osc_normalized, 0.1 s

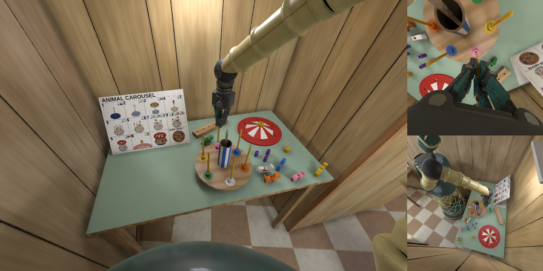R 720 -49 217, 0 0 -100, 51 86 0, 6. Base. Head 3 43. Camera 133 3 674, 73 3 -68, 5 -100 0

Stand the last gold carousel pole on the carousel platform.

[0.004, -0.001, -0.013, 0.000, 0.000, 0.000, 1.00, 0.000, 0.000, 0.000, 0.000, 0.000]
